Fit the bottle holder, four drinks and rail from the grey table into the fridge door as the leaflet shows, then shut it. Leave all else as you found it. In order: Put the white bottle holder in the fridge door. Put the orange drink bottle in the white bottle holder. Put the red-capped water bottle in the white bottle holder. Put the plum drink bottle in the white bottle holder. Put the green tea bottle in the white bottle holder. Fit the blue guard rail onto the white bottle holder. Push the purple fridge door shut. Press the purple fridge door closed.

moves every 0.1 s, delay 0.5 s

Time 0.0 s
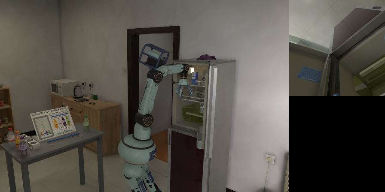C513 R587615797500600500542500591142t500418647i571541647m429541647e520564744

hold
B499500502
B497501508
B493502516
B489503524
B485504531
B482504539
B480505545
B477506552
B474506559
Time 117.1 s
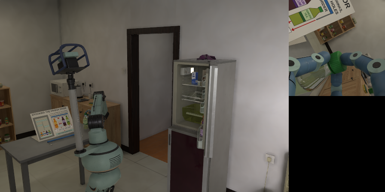C513 R335690890410508542533450580021t500480646i512507646m481510646e391621804

R558490483500518499500
R561492482499518499500i478486484m528487483
R562494480500518499500
R562495479500519499500
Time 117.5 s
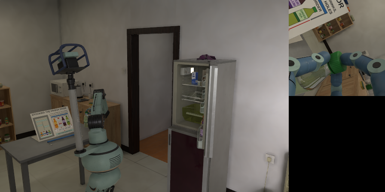C513 R339684889412508548538450578021t500480646i512507646m481510646e392614801

R562495479499519500500
R561495478499519500500
R562495477500520500500
R561495476500521500500
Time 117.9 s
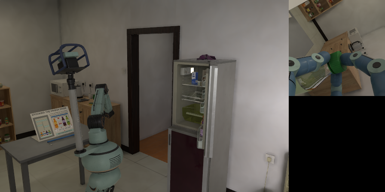C513 R364680883428509569556449566021t500480646i512507646m481510646e400601794

R560495475500521500500
R559495474500521500500
R558494474500521500500
R558494472500522500500
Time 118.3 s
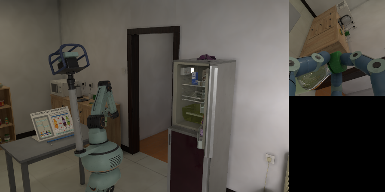C513 R392678874450511586572449548021t500480646i512507646m481510646e408592787

R558493471500522500500
R558493470500523500500
R557494469500522500500
R555494468501522500500
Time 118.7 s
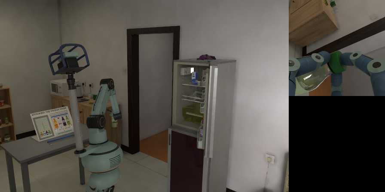C513 R416676865475511596582449527021t500480646i512507646m481510646e415587780

R555493466501522500500
R555493465500522500500
R554493464500522500500
R554493462500522500500
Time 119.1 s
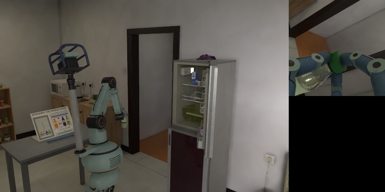C513 R443673853506511599586449500021t500480646i512507646m482510646e420583773

R552493462500521500500
R552492461501522500500
R550492461501522500500
R550492459500521499500t500521488i478486485m528487483
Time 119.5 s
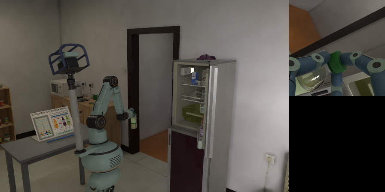C513 R471670837541511591581449470020t500480646i512507646m482510646e424580768

R550492457500521499500
R548492457500522500500
R546491457500522500500
R545490455500521500500
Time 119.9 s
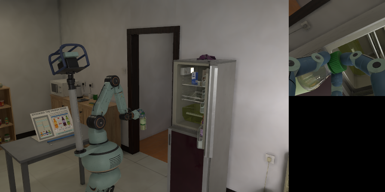C513 R495668820567511574568449446020t500480646i512507646m482510646e429578762

R546490453501521500500
R544489453501520499500
R543488452500520499500
R541487452500519500500
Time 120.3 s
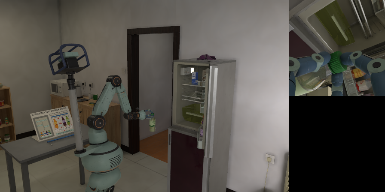C513 R517665801586511550548449428020t500481646i513507646m482511646e433577757

R541487451500519500500
R541487450500518499500
R542486449500518499500
R541486450500517500500
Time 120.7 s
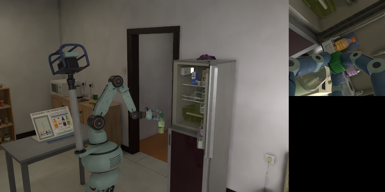C513 R535661783596511526527449418020t500481645i513507646m482511646e438577752

R540486451500516500500
R540486453500515499500
R540486455500514499500
R536488461500512500500
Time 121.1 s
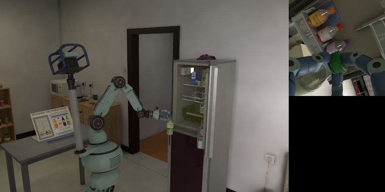C513 R556655758599510495501449414020t500481645i513507646m482511646e444578747

R530490468500509501500
R522492477500506500500
R516494483500505500500
R509496492
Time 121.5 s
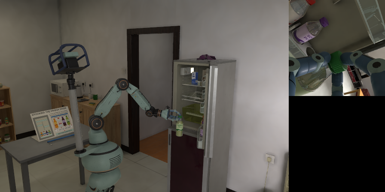C513 R573649736595510471480449416020t500481645i513507646m482511646e453582742

R503498498
hold
hold
R509501501500500497500
